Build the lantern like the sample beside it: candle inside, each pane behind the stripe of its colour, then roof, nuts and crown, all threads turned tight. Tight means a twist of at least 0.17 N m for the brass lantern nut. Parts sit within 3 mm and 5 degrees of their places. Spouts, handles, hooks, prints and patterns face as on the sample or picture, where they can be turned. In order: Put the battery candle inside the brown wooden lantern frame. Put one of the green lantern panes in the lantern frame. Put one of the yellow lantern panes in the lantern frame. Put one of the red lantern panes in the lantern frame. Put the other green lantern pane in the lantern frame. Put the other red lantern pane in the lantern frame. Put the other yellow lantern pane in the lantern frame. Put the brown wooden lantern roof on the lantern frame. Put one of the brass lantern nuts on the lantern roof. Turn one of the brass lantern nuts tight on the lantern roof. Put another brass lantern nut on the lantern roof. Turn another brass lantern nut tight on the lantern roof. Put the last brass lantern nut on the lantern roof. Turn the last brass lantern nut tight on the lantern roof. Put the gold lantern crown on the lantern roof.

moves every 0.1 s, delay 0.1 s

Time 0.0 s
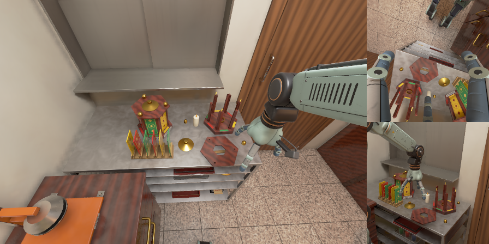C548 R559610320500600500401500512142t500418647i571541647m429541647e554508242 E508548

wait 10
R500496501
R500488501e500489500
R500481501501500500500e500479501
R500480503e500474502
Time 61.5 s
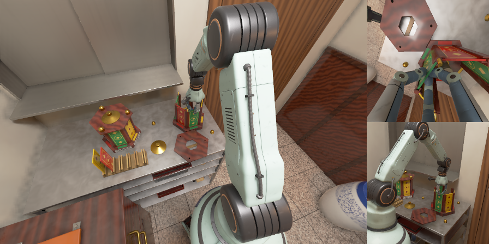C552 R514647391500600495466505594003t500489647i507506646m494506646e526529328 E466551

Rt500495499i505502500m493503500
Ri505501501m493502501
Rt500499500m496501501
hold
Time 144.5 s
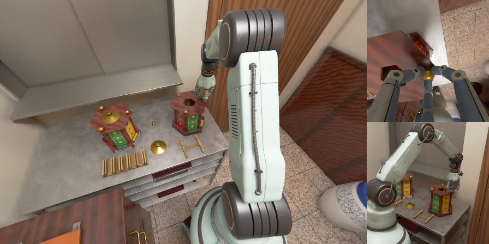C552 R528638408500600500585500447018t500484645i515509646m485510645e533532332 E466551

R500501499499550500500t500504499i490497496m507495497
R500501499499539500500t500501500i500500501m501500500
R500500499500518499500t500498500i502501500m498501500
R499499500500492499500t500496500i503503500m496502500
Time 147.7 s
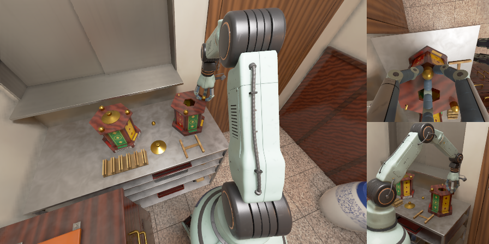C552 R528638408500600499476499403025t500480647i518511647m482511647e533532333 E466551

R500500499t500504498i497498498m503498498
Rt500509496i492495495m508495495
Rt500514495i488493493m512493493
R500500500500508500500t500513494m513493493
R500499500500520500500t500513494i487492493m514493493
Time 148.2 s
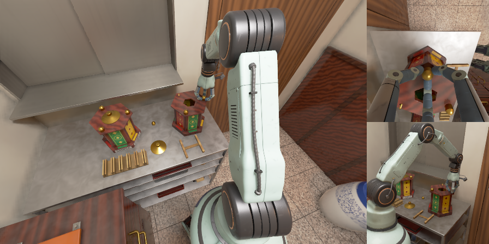C552 R528639408500600499482500402019t500482646i515509645m484509645e533532333 E466551

R500499499500535500500m513492493
R500499499500549500500
R500499499500556500500t500512495i488494494m511492494
R500499499500559500500t500513494i487493493m512492493
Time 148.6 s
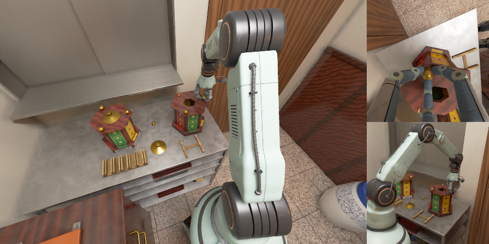C552 R528639408500600500446500416019t500483646i515508645m485509645e533532333 E466551

R500499499500559499500
R500499500500559499500
R500499500500560500500m513491493
R500499500500560500500
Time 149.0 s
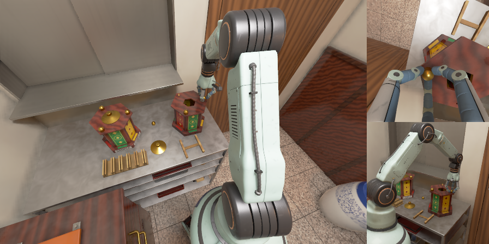C552 R528639408500600500400500498019t500483646i515509645m485509645e533532332 E466551

R500499500500558500500
R500499500500559500500
R500499500500559500500
R500499500500559500500
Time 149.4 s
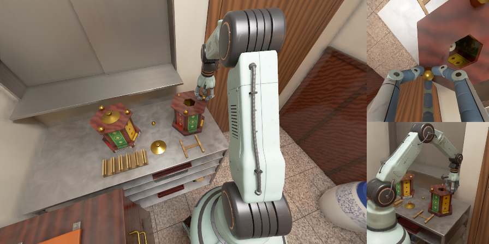C552 R528639408500600500436500577018t500483646i515509645m485509645e533532333 E466551

R500499500500559500500
R500499500500558500500
R500499500500559500500
R500499500500559500500
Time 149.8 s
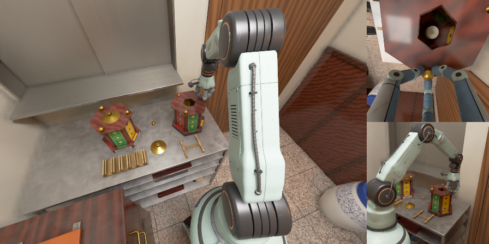C552 R528639408500600500519500598018t500483646i515509645m485509645e533532333 E466551

R501499500500559500500
R501499500500560499500
R500499500500560499500
R500499500500559500500
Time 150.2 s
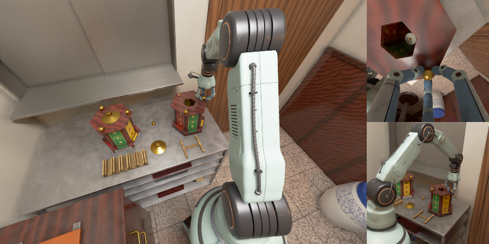C552 R528639408500600500588500547018t500483646i515508645m485509645e533532333 E466551

R501499500500558500500
R501499500500559499500
R501499499500560499500
R501499499500559500500
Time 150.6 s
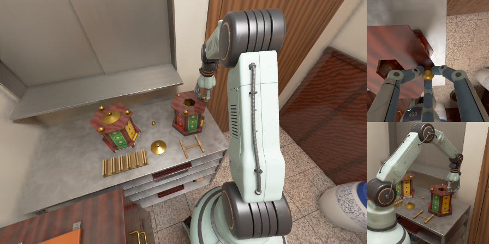C552 R528639408500600499592500461018t500483646i515509645m485509646e533533333 E466551

R501499499500553500500t500507497i493497497m506496497
R500499499500543499500t500501500i499500500m501500500
R500499499500520499500t500498500i502501500m498501500
R500498499500492500500t500496500i503502500m497502500
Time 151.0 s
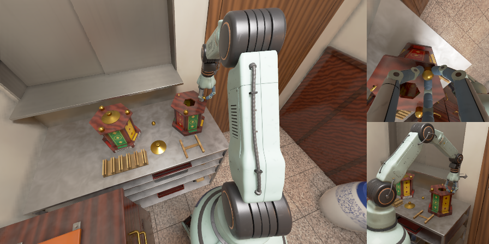C552 R528639408500600500539500408020t500482647i515509646m485510646e533532333 E466551

R500498500500468500500t500491499i507505500m492504500
R500499500500451500500t500492499i508505500
R500500500500443500500t500495500i505503501
R500500500500442500500
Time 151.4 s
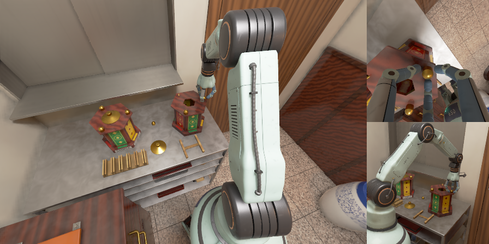C552 R528638408500600500571500430035t500473646i522513646m478513646e533532332 E466551

R500500500500441501500
R500501500500442501500
R501501500500441500500
R500500500500441500500
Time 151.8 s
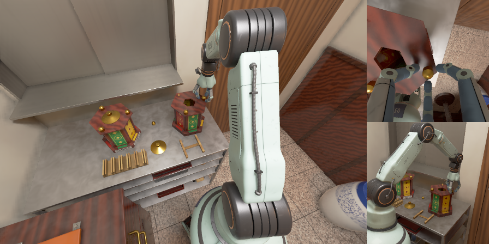C552 R528638408500600500600500509040t500472647i524514647m476514646e533532332 E466551

R500500500500441500500
R500500500500441500500
R500500500500441500500
R500500500500440500500
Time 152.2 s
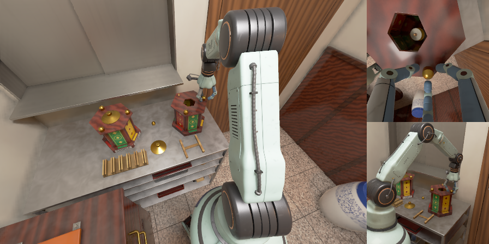C552 R528638408500600500556500583040t500472647i524514647m476514646e533532332 E466551

R500500500500442500500
R500500500499442500500
R500500500499441500500
R500500500500440500500
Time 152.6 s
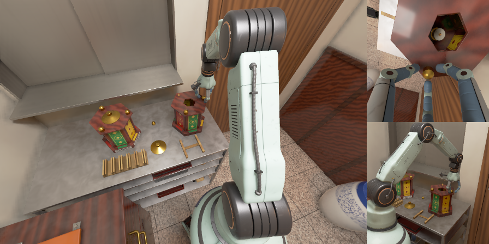C552 R528638408500600500482500598040t500472647i524514647m476514646e533532332 E466551

R500500500500441501500
R500500500500441501500
R500500500500441500500
R500500500501440500500
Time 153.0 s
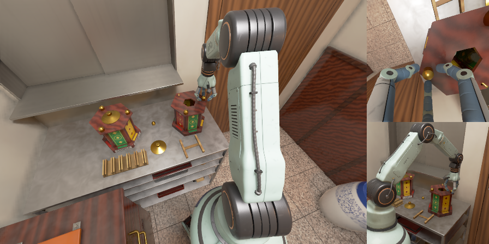C552 R528638408500600500408500538040t500472647i524514647m476514646e533532333 E466551

R500500500500441500500t500502499i497498499m502498499
R500500500500442500500t500507498i492495497m508495497
R500500500500441500500t500501500i498499500m501499500
R500500500500441500500t500504499i495497498m505497499
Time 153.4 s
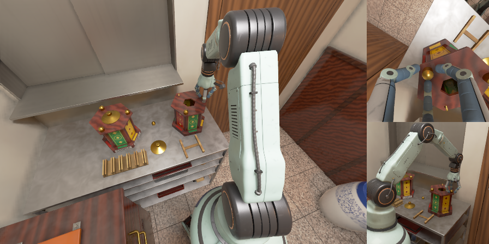C552 R528638408500600500412500452033t500474646i521512646m479512645e533532332 E466551

R500500500500446500500t500507501i499499501m505497502
R500501500500458500500t500508501i498499501m502499501
R500501500500472500500t500503501i499499502m502499501
R500501500500487500500t500498500i497498501m499501500
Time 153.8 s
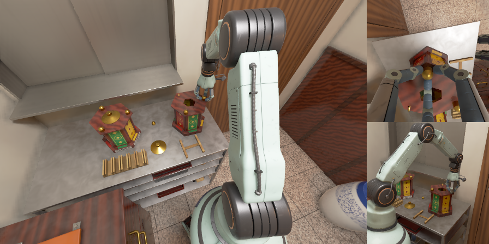C552 R528638408500600500471500404024t500481647i518510646m483510646e533532332 E466551

Rt500502500i499500500m501500500
Rt500506498i495498497m506497497
Rt500508497i494497496m508496496
R500500500500508500500t500507497i494496497m508495497
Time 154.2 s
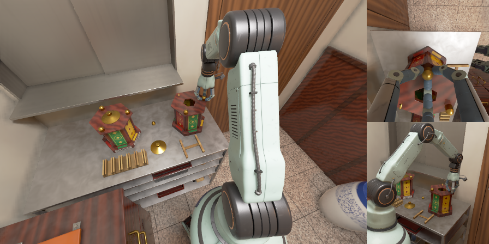C552 R528639408500600500482500402021t500482647i515509646m483510646e533532333 E466551

R500500499500520500500t500508497i493495497m509494496
R500500499500535500500t500509496i491495496m510493495
R500500500500549500500
R500500500500556500500t500511495i490495494m511493494
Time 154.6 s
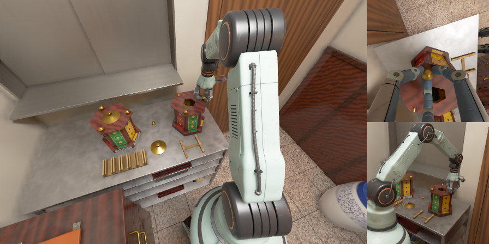C552 R528639408500600500447500415019t500482646i515508646m484509646e533532333 E466551

R500500499500559500500i488494493m513492493
R500500499500560500500t500513494i487493493m514491492
R500499500500560500500
R500499500500559500500
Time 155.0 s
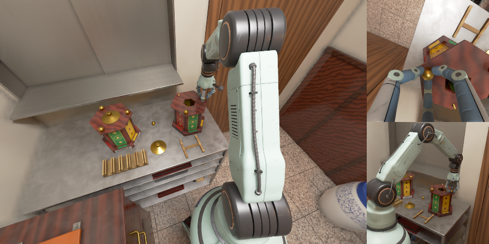C552 R528639408500600500401500487019t500483646i515509645m485509646e533532332 E466551

R500500500500560500500
R500499500500558500500
R500499500499559500500
R500500500500559500500
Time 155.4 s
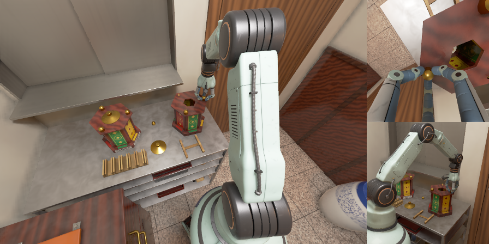C552 R528639408500600500428500570018t500483646i515509645m485509646e533532332 E466551

R500499500500558500500
R500499500500558500500
R500500500500560500500
R500499500500560500500
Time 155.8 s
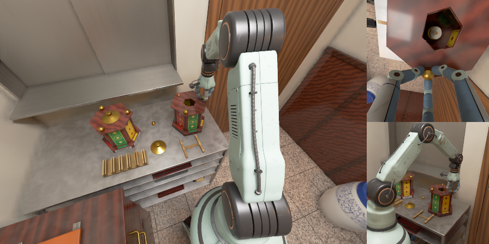C552 R528639408500600500508500600018t500483646i515509645m485509646e533533333 E466551

R500499500500558500500
R500500500500559500500
R500499500500559499500
R500499500500560499500
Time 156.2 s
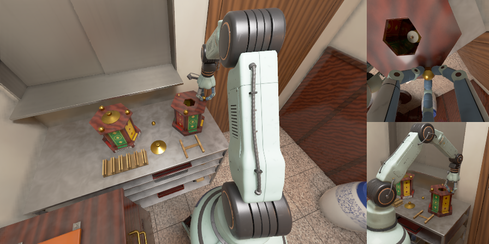C552 R528639408500600500582500557018t500483646i515509645m485509646e533532333 E466551

R500500500500559500500
R501499500500559500500
R501499500500559500500
R501500500500559499500
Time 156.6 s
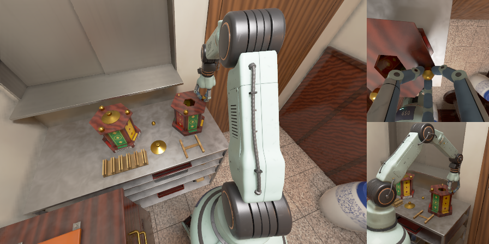C552 R528639408500600499596500472018t500483646i515508645m485509646e533533333 E466551

R501499499500559499500
R500499499500554500500t500506497i493497497m507495497
R501500499500543500500t500501500i499500500m500501500
R501499499t500498500i502501500m498501500
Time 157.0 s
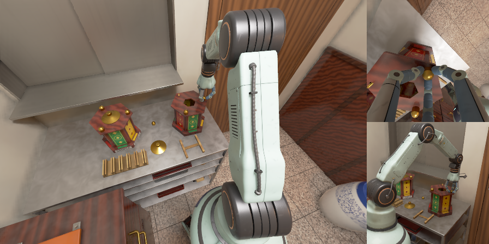C552 R528639408500600500545500411019t500483646i515509646m484510646e533532333 E466551

R500498500500494500500t500496500i504502500m497502500
R500498500500469500500t500491499i508505500m493504500
R500499500500454500500
R500500500500447500500t500495500i505503501
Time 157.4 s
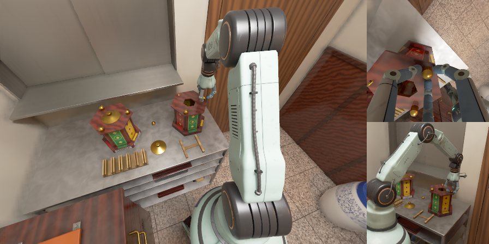C552 R528638408500600500561500421032t500475646i521512646m479512646e533532332 E466551

R500501500500444500500
R500500500500444500500
R500500500500444500500
R500500500500445501500
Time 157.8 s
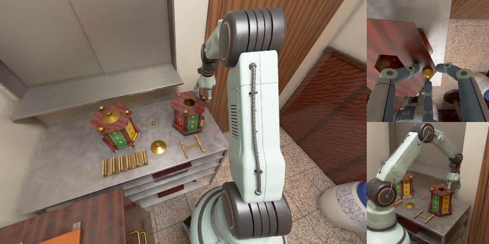C552 R528638408500600500600500492039t500472646i524514647m476514646e533532332 E466551

R500500500500444501500
R500500500500444500500
R500500500500444500500
R500500500500443500500
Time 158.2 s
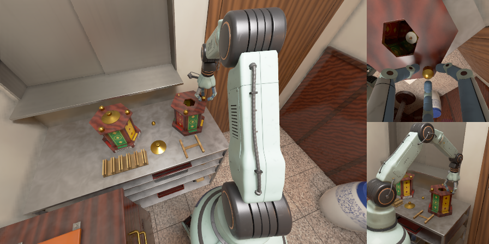C552 R528638408500600500580500560039t500472646i524514647m476514646e533532332 E466551

R500500500500444500500
R500500500500445500500
R500500500500444500500
R500500500500444500500t500502499i497498499m502498499
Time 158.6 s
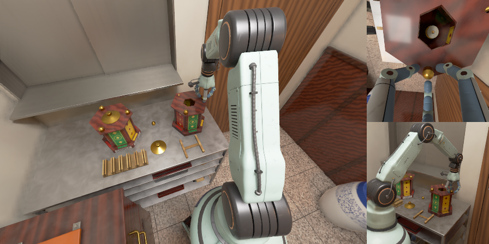C552 R528638408500600500497500600039t500472646i524514647m476514646e533532332 E466551

R500500500500444500500t500506498i492495497m507495497
R500500500499444500500t500501500i498499500m501499500
R500500500499444500500t500504499i495497498m505497499
R500501500500449500500t500507501i499500501m505497502
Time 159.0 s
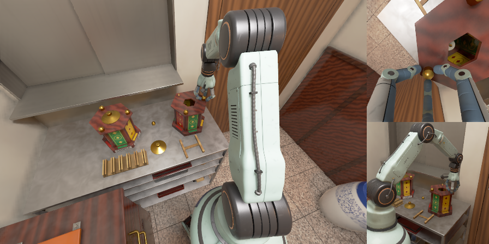C552 R528638408500600500423500564031t500475646i520511645m480512645e533532332 E466551

R500501500500460500500t500508501i498499501m503498501
R500501500500474500500t500502501m502499501
R500501500500489500500i497499501m498502500
R500501500500504500500i497498500
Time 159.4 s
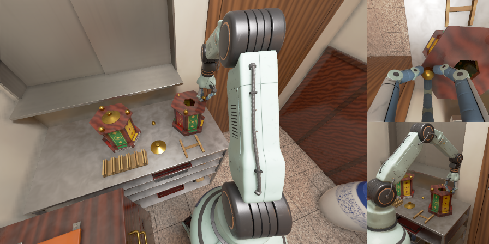C552 R528639408500600500402500519023t500481647i518510646m482510646e533532333 E466551

R500500500500518500500t500503499i497499499m504498499
R500500500500532500500t500509497i492495496m511493496
R500500500500545500500t500513495i486492492m516490492
R500500500500552500500t500512494i486492491m515490491
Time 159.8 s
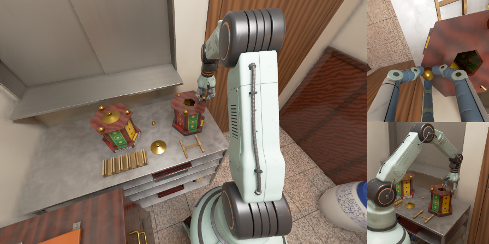C552 R528639408500600500414500551020t500483646i516509646m484510646e533532333 E466551

R500500500500553500500i486493492
R500500500500554500500m514491492
R500500500500553500500t500511495
R500500500500554500500
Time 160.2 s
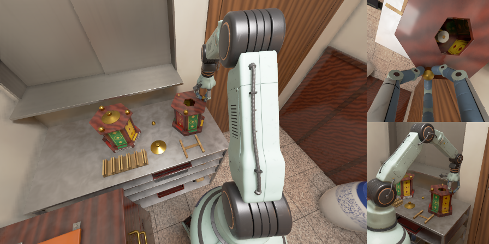C552 R528639408500600500476500597018t500484646i516508645m485510646e533533333 E466551

R500500500500554500500
R500500500500549500500
R500500500500539500500
R500500500500526500500
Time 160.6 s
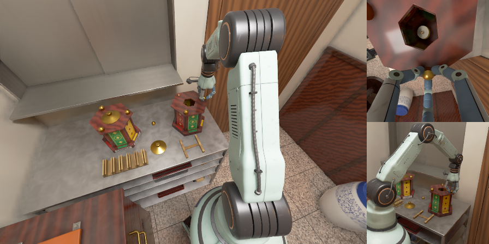C552 R528639408500600500549500587018t500484646i516508645m485510646e533533333 E466551

hold
hold
R500500500500500500500
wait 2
R500500500500509499500t500518490i478489486m521486486
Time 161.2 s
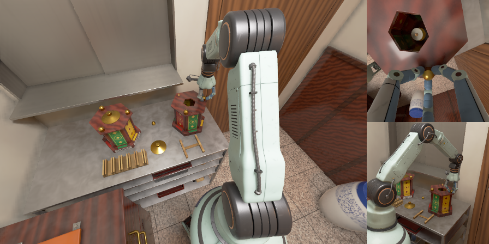C552 R528639408500600500562501579018t500484646i516508645m485510646e533533333 E466551

R500500501500518499500t500523487i473486481m526483481
R500501501500522500500t500520488i475488483m524484483
R501501501500524500500t500519489i476488485m523485484
R501500501500525500500t500521487i474487482m526484481
